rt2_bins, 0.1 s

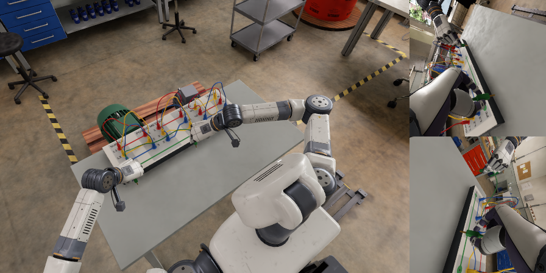R 536 -112 149, 44 3 -90, 14 99 10, 2, tips 16 35 123, 17 59 125, 7 45 62, -10 43 56, -22 42 51. L 522 187 151, 35 0 -94, 0 100 0, 2, tips 16 -35 124, 16 -59 125, 7 -45 63, -10 -43 56, -22 -42 51. Base. Camera 10 239 1043, 47 -36 -81, -58 -81 2

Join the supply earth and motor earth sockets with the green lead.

0 134 117 128 123 114 133 255 128 128 128 128 128 128 128 128 128 128 128 128 128 128 128 136 125 128 127 115 129 255 128 128 128 128 128 128 128 128 128 128 128 128 128 128 128 128 128 128
